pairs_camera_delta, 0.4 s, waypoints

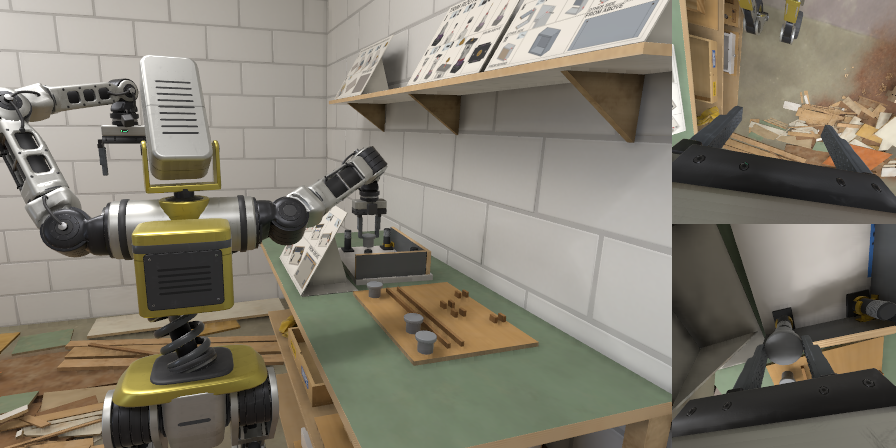R 113 36 1507, -1 98 22, 98 -4 21, 49. L -564 -146 1191, -1 98 22, -96 6 -28, 110. Base. Camera 1371, 1 -98 -22

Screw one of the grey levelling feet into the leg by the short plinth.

R: position x=+0 y=+27 z=+4 rotation rx=+0.4 ry=+0.0 rz=+0.2 grip=-5 | base forward=+0 left=+0 turn_left=+0.0
